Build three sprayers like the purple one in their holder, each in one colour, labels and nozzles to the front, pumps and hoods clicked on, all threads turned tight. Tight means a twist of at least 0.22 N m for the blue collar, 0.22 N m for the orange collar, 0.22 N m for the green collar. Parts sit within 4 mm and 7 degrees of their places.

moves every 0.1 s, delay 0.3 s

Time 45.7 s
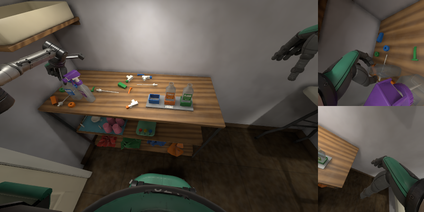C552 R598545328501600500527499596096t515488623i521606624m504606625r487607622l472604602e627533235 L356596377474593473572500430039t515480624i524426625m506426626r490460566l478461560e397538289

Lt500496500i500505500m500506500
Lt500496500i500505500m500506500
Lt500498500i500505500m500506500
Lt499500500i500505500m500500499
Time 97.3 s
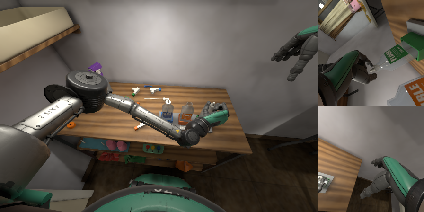C552 R598546328501600500527499596096t515488623i521606624m504606625r487607622l472604602e627533235 L558587324523506597403501523012t515472625i515434626m506456574r490460566l479460559e448550304

L486473478496495499500e497493502
L484478493494492497500e495495501
L480488514490487495500e490501500
L475498534484481492500e484508498
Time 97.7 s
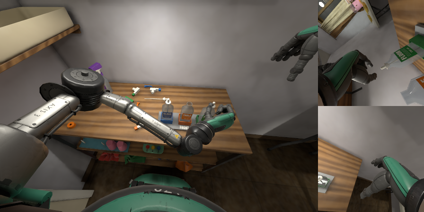C552 R598546328501600500527499596096t515488623i521606624m504606625r487607622l472604602e627533235 L554577313520509598402502520012t515472625i515434626m506456574r490460566l479461560e447548305

L473508548479477489500e482513496
L472516555476475486500e482515494
L472523556474474484500e485518493
L472528555473474482500e488519493
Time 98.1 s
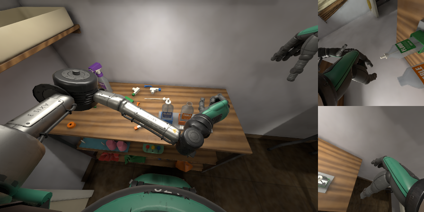C552 R598546328501600500527499596096t515488623i521606624m504606625r487607622l472604602e627533235 L544576325499529596401514495012t515472625i515434626m506456574r490460566l479461560e441550305

L473531553473473481500e491519492
L472532550474472480500e494518492
L471533546474472479500e496516492
L470535542474472478500
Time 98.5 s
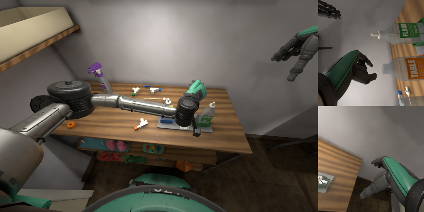C552 R598545328501600500527499596096t515488623i521606624m504606625r487607622l472604602e627533235 L533586344480561577413526457012t515472625i515434626m506456574r490460566l479461560e436555302

L471535538476472479500
L473535532478473481500
L478532525481477484500
L484527517485482488500
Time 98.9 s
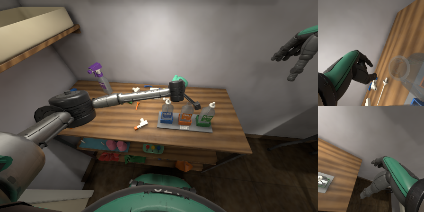C552 R598546328501600500527499596096t515488623i521606624m504606625r487607622l472604602e627533235 L519604363481592535452522415012t515472625i515434626m506456574r490460566l479461560e435564298

L489525511488486490500
L491526508490487491500
L493521506492490493500
L497511503496495497500
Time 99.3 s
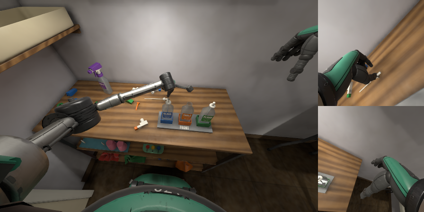C552 R598546328501600500527499596096t515488623i521606624m504606625r487607622l472604602e627533235 L512617370494599508480507402012t515472625i515434626m506456574r490460566l479461560e437568296

hold
hold
hold
hold
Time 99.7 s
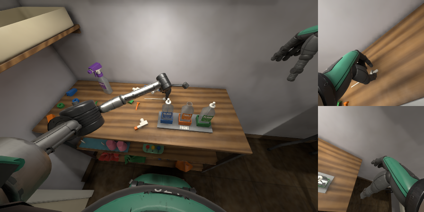C552 R598546328501600500527499596096t515488623i521606624m504606625r487607622l472604602e627533235 L511623371500600500490500401012t515472625i515434626m506456574r490460566l479461560e439570295

L500505500e499499501
L499511500
L499515500
L500513499
L500508499
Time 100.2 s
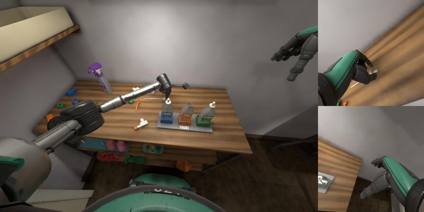C552 R598545328501600500527499596096t515488623i521606624m504606625r487607622l472604602e627533235 L511624371499600501490500401012t515472625i515434626m506456574r490460566l479461560e439570295

hold
hold
Lt500497500i500503500
Lt500494500i501506500
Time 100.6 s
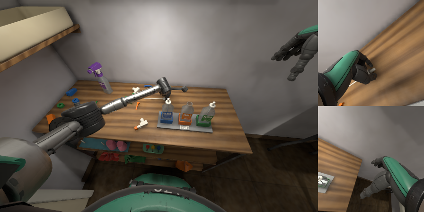C552 R598545328501600500527499596096t515488623i521606624m504606625r487607622l472604602e627533235 L511628371499600501490500401012t515472625i515434626m506456574r490460566l479461560e440571295

hold
Lt500495500i501506500
Lt500495500i500506500
Lt500495500i500506500
Lt499495500i500506500
Lt500496498i501505498m500500499l500500499
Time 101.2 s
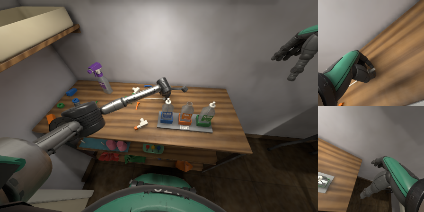C552 R598545328501600500527499596096t515488623i521606624m504606625r487607622l472604602e627533235 L511628371499600501490500401002t515466625i516441626m506456574r490460566l479461560e440571295

Lt501492497i502509496m500500497r500500498l500499498
Lt502488495i502512494r500500497l501500497
Li502511496m500500497l501499497
Lt502487496m500500497r500500497
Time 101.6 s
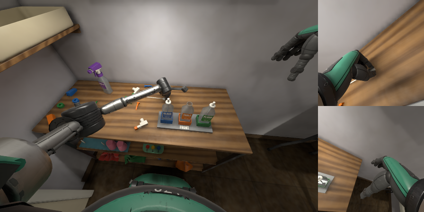C552 R598545328501600500527499596096t515488623i521606624m504606625r487607622l472604602e627533235 L511628371499600501490501401000t515465625i516443626m506456574r490460566l478461560e440571295

Lt501488496i502511496m500500497r500500497l501500498
Lm500500497l500500498
Li501512496m500500497r500500497l500500498
L500498500
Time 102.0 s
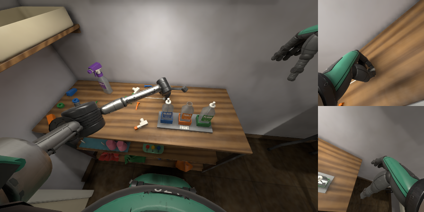C552 R598545328501600500527499596096t515488623i521606624m504606625r487607622l472604602e627533235 L511628371499600501490500401000t515463624i517443626m506456570r490460562l479460556e440571295

L500487500500500499500i502512496m500500497r500499497l500499498
L500474500499501498500
L500461500495504495500m500500497r500499498l500499498
L499454499491507492500
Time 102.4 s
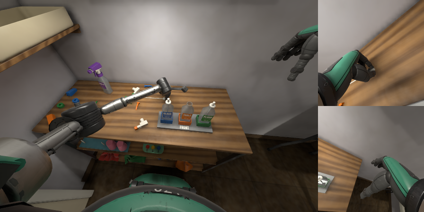C552 R598545328501600500527499596096t515488623i521606624m504606625r487607622l472604602e627533235 L511627371500600500490500401000t515463624i516444626m506456567r490460559l479460554e439570295

L500451497487511489500t502489497m500499498r499499499l500499498e487481508
L500453494485513488500
L501458493485513488500
L501464491485513487500r500499499
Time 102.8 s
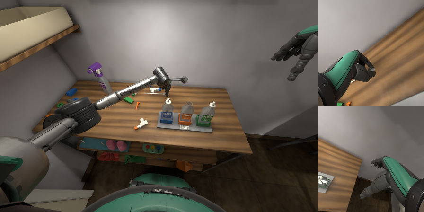C552 R598545328501600500527499596096t515488623i521606624m504606625r487607622l472604602e627533235 L511614370506600494484495401000t515463624i516444626m506456564r490459557l478459552e436567297

L503458485482517483500
L505449478479521479500
L509444472478522476500
L512445468479521474500
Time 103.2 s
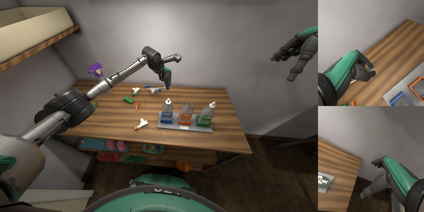C552 R598546328501600500527499596096t515488623i521606624m504606625r487607622l472604602e627533235 L512597367520594472465480409000t515463624i516444626m506455563r490458557l478458551e433561299

L516448465479519473500
L519450463479516473500
L523453462479513473500
L526457462480511474500
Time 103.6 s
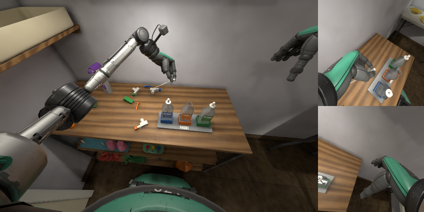C552 R598546328501600500527499596096t515488623i521606624m504606625r487607622l472604602e627533235 L516572353535569437429475434000t515463624i516444626m506455563r490458556l478458551e437559301

L525468466481509477500e518518491
L523480473483507481500e516518490
L518496481485504485500
L513506487488503488500
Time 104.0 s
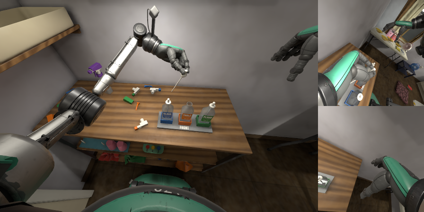C552 R598546328501600500527499596096t515488623i521606624m504606625r487607622l472604602e627533235 L526552337541534415412491454000t515463624i516444626m506455563r490458556l478458551e445565299

L507507493493502493500
hold
hold
hold
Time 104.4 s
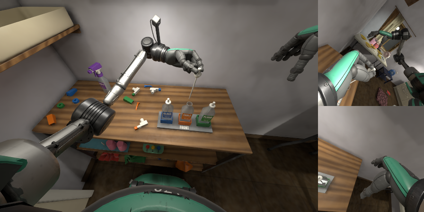C552 R598545328501600500527499596096t515488623i521606624m504606625r487607622l472604602e627533235 L532549330540511409408500460000t515463624i516444626m506455563r490458556l478458551e449570295

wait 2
L501500500
hold
L500500499
hold
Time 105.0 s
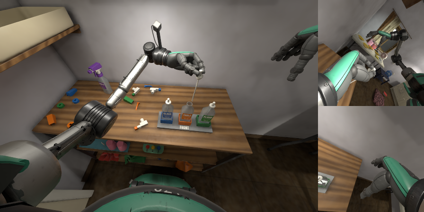C552 R598545328501600500527499596096t515488623i521606624m504606625r487607622l472604602e627533235 L533550329539508408408501461000t515463624i516444626m506455563r490458556l478458551e450571295

hold
L500506500498500502500
L500514501496500504500
L500523501497500504500t503488496r500499500
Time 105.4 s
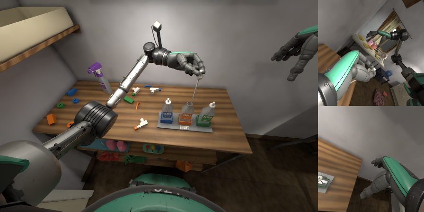C552 R598545328501600500527499596096t515488623i521606624m504606625r487607622l472604602e627533235 L533550329539509408408501461000t515463624i516444626m506455563r490458556l478458551e450571295

L500529500
L500538500
L500546500
L500550500
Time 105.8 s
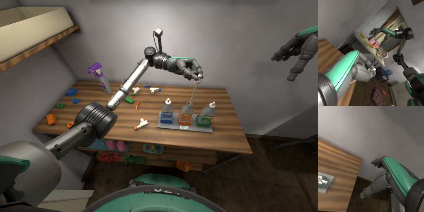C552 R598545328501600500527499596096t515488623i521606624m504606625r487607622l472604602e627533235 L533557329539507408408496461000t516463624i516444626m506455563r490457556l478458551e450572294

L500549499
L500538500
L500528500
L500519500
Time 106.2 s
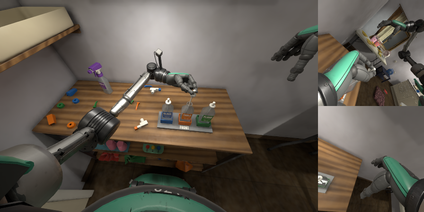C552 R598545328501600500527499596096t515488623i521606624m504606625r487607622l472604602e627533235 L533575329539507408408496461000t516463624i516444626m506455563r490457556l478458551e451576291

L500514499
L500507499
L500503500
hold
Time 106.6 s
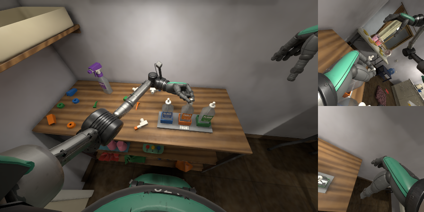C552 R598545328501600500527499596096t515488623i521606624m504606625r487607622l472604602e627533235 L533587329539506408408496461000t516463624i516444626m506455563r490457556l478458551e454576290

L500499500
Lt501492498i501509497
Lt500497499i500503499
Lt500501500i500499500
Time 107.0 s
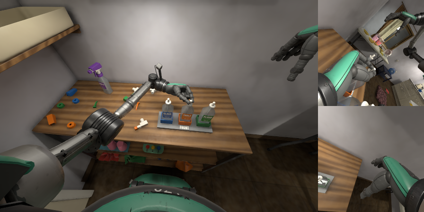C552 R598545328501600500527499596096t515488623i521606624m504606625r487607622l472604602e627533235 L533588329539507408408496461000t516463624i516444626m506455563r490457556l478458551e454576290

Lt500501500i500498500
Lt500502500i500498500
Lt500502500i500498500
Lt500505500i499494500m500500502r500501501l500501501
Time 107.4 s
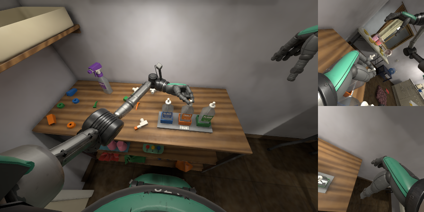C552 R598545328501600500527499596096t515488623i521606624m504606625r487607622l472604602e627533235 L533588329539507408408496461001t516465625i516442626m506455563r490457556l478458551e454576290

Lt500506500i499493500m500499504r500500503
Lm500501505r500501504l500501504
Lm500502507r500501503l500501503
Lr500502506l501501506
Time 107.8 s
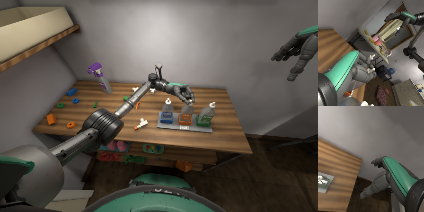C552 R598545328501600500527499596096t515488623i521606624m504606625r487607622l472604602e627533235 L533588329539507408408496461008t516469625i516437626m506455565r490458557l478459551e454576290

Lm500501505
Lm500500502r500501505l501501504
Lm500500502l500500502
hold
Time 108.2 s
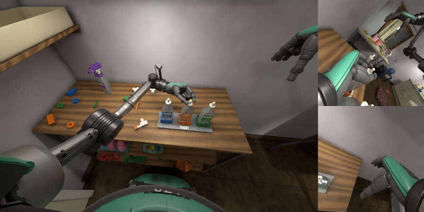C552 R598545328501600500527499596096t515488623i521606624m504606625r487607622l472604602e627533235 L533588329539507408408496461011t516472625i515434626m506457572r490459563l479460557e454576290

Ll500500501
hold
L499499501
L496493508
L494487515
L493485518
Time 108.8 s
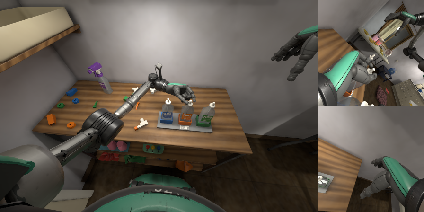C552 R598545328501600500527499596096t515488623i521606624m504606625r487607622l472604602e627533235 L533588329539507408408496461012t516472625i515434626m506457574r490460566l479461560e454576290

L493487515
L495491509
L498496503
hold
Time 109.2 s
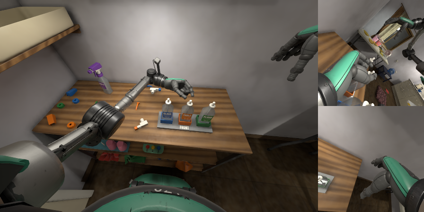C552 R598545328501600500527499596096t515488623i521606624m504606625r487607622l472604602e627533235 L530583336539507408408496461012t516472625i515434626m506457574r490460566l479461560e456569295

hold
L500500500t499500500
Lt499504501i500494501m499500505
Lt499516502i500481502m499497521
Lt500530500i503470500m498476542
Lt500534498i506471498m498445545
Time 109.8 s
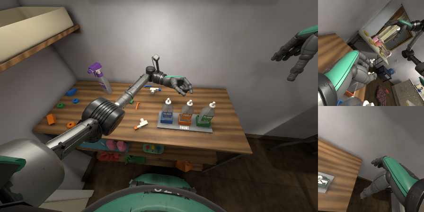C552 R598545328501600500527499596096t515488623i521606624m504606625r487607622l472604602e627533235 L530582337539507408408496461013t515473625i515433626m506457575r490460566l479461560e456568296

Lt501526496i506478496m500446529
Li506488497m502458509
hold
Lm501492500
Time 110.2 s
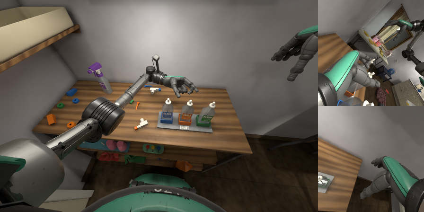C552 R598545328501600500527499596096t515488623i521606624m504606625r487607622l472604602e627533235 L530582337539507408408496461087t515508624i520399626m504412625r490460566l479461560e456568296

hold
hold
hold
L493493508505500502500t500491502i500508502m500503500
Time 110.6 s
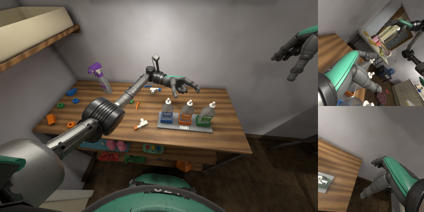C552 R598545328501600500527499596096t515488623i521606624m504606625r487607622l472604602e627533235 L530582336539507408408496461096t515512623i524394624m506394625r490460566l479461560e456568296

L485486516511500504500t500485502i500513502m500509500
L477484519516499506500t500482501i500516501m500512500
L470489515518500507500t500487500i500511500m500512500
L454497510522500509500t499489500i500510500m500512500e457502501
L441502505527500510500t499492500i500511500m500512500
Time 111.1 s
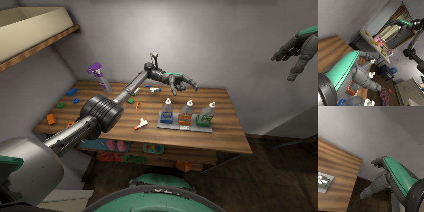C552 R598545328501600500527499596096t515488623i521606624m504606625r487607622l472604602e627533235 L526579341539517409408496460085t515502624i524404626m506399625r490460566l479461560e453564298

L433509499527500510500t500493500m500512500
L432513494526500510500i500504500m500505500
L433517491523500509500i500502500m500505500
L435519489521501508500t500495500i500504500
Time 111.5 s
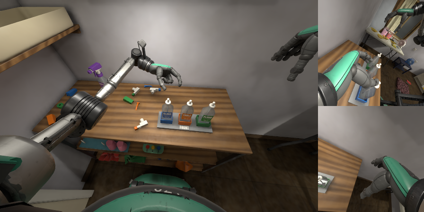C552 R598546328500600500527500596096t515488623i521606624m504606625r487607622l472604602e627533235 L509579345536546419409497459060t515489624i524416626m506413625r490460566l479461560e439566298

L436520488519501507500t501480497i499512498m500510498r500500498l500500498
L435521486517501507500t500496500i500502500m500502500r499500500l501500500
L435520485516500507500t500505500i500497500m500499500r500500501e452494462
L435520485515500507500r500500501l500500501
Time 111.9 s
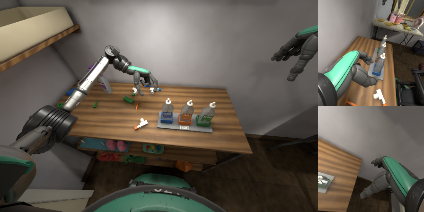C552 R598545328500600500527499596096t515488623i521606624m504606625r487607622l472604602e627533235 L482587342528575440409500458049t515485624i524422626m506420625r490460566l479461560e415570288

L435520486514500506500
L435521485513500505500
L434520486512500505500
L434519485511500506500
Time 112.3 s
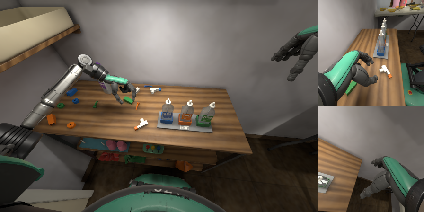C552 R598546328500600500527499596096t515488623i521606624m504606625r487607622l472604602e627533235 L455596337519590460409501457045t515482624i523423625m506422625r490460566l479461559e396569271

L434518485510500505500
L434518485509500505500
L433518486508500505500
L433518486507500505500
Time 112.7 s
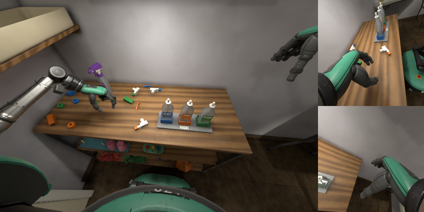C552 R598546328500600500527500596096t515488623i521606624m504606625r487607622l472604602e627533235 L424605331511597479409501458048t515485624i523422625m506421625r490460566l478461560e380559251

L433518487507500504500
L436519487507500504500
L446519489505500504500
L458519491504500503500
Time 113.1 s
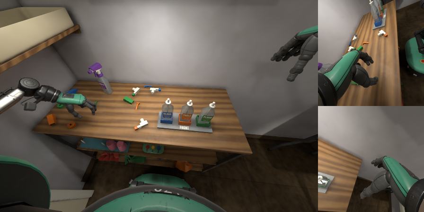C552 R598546328500600500527499596096t515488623i521606624m504606625r487607622l472604602e627533235 L397612326506599491409501457048t515485624i523422625m506421625r490460566l478461560e377555241

L472520495503499503500
L484520497503499502500
L494513498
hold
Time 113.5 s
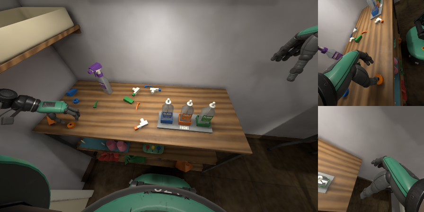C552 R598546328501600500527499596096t515488623i521606624m504606625r487607622l472604602e628533235 L376620323502600499410501457048t515485624i523422625m506421625r490460566l478461560e378558239

hold
hold
L500506500
L500512501
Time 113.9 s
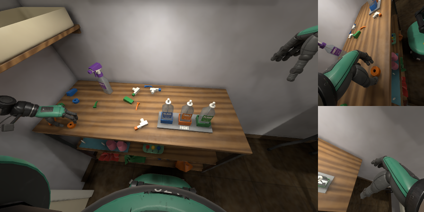C552 R598546328501600500527499596096t515488623i521606624m504606625r487607622l472604602e627533235 L373624322501600501410501457048t515485624i523422625m506421625r490460566l478461560e378560239

L500515501e502503504
L500513500
L500507500
hold
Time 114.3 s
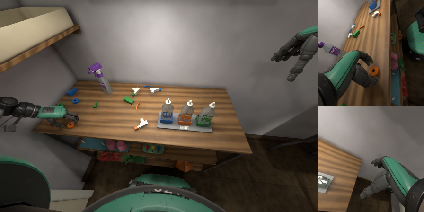C552 R598546328501600500527499596096t515488623i521606624m504606625r487607622l472604602e627533235 L373627322501600501410501457048t515485624i523422625m506421625r490460566l478461560e379561240

hold
L500500500t500497500i500503500m500502500
Lt500495500i500505500m500504500
Lm500504500
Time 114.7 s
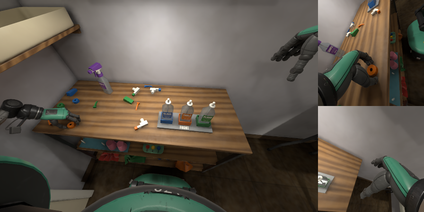C552 R598546328501600500527499596096t515488623i521606624m504606625r487607622l472604602e627533235 L373630322501600501410501457048t515485624i523422625m506421625r490460566l478461560e379561240

Lt500496500i500505500m500504500
Lt500496500i500505500m500504500
Li500505500m500504500
Lt500496500i500505500m500504500
Lt500496500i500505500m500504500
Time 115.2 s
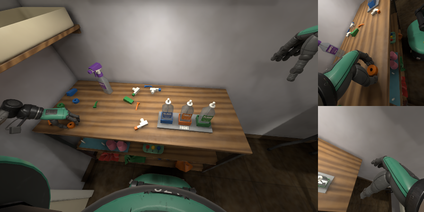C552 R598546328501600500527499596096t515488623i521606624m504606625r487607622l472604602e627533235 L373630322500600501410501457040t515481624i523427625m506426625r490460566l478461560e379561240

Li501500500m500504500
Lt500501500m500504500
Lt500499500i500502500m501500500
Lt500490498i499506499m500503499r500500499l501500499
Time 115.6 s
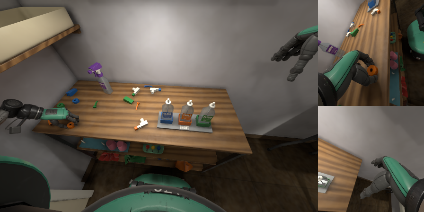C552 R598546328501600500527499596096t515488623i521606624m504606625r487607622l472604602e627533235 L373630322500600501410501457032t515479624i524432626m506431625r490460566l478461560e379561240

Lt501481496i498510498m500506498r500500497l501500497
Lt502475493i498512496m499510496
Lt502477494r500500497
Li498513496m500512496r500500497l501500497
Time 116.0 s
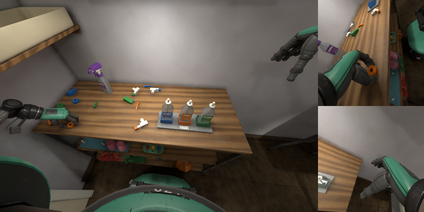C552 R598546328501600500527499596096t515488623i521606624m504606625r487607622l472604602e627533235 L373630322500600501410501457030t515478624i524433626m506432625r490460566l479461559e379561240

hold
Lr500500497
Lm500511496r500500497l500500498
L500498500
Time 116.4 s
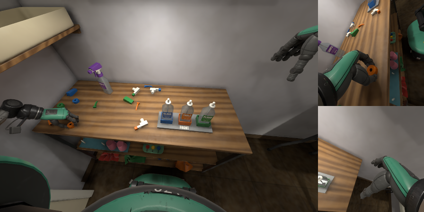C552 R598546328501600500527499596096t515488623i521606624m504606625r487607622l472604602e627533235 L373630322501600501410501457028t515476624i524434625m506433625r490460562l479461555e379561240

L500488500
L500476500t502477494r500499498l500499499
L503470498498499500500
L508470495495498499500
